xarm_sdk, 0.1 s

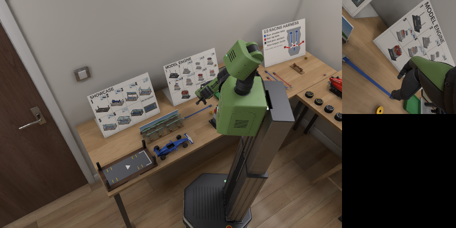R 158 -455 98, -31 -15 -94, 54 -84 -4, 23, tips 15 18 124, 16 69 125, 6 44 73, -10 40 65. Base. Camera 297 794 1447, 4 -64 -77, -100 -6 0
arm.set_servo_cartesian([157.9, -454.9, 97.6, -177.3, 20.1, 33.9])
arm.set_gripper_position(206)
arm.move_thumb(15.2, 18.2, 124.5)
arm.move_index(15.9, 69.3, 124.9)
arm.move_middle(6.0, 43.6, 73.3)
arm.move_ring(-9.8, 40.0, 65.4)
base.move(0.0, 0.0, 0.0)

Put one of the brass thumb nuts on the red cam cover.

arm.set_servo_cartesian([140.2, -447.0, 90.0, -179.2, 15.4, 20.2])
arm.set_gripper_position(243)
arm.move_thumb(15.0, 17.7, 124.6)
arm.move_index(14.8, 75.9, 125.4)
arm.move_middle(6.0, 43.6, 74.3)
arm.move_ring(-9.9, 39.5, 66.1)
